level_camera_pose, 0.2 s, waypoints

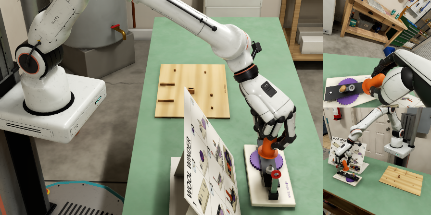R 276 828 1004, -1 100 1, 77 1 -64, 25, tips 22 44 175, 34 90 178, 9 90 177, -14 61 79, -31 59 72. Base. Camera 981, -1 58 81, 100 2 0
R569707501499600501577501436025t500500500i500500500m500500500r500500500l500500500 B500500500

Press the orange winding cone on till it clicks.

R571711498500600499577499436010t504534487i496480493m499486494r499500500l501500501
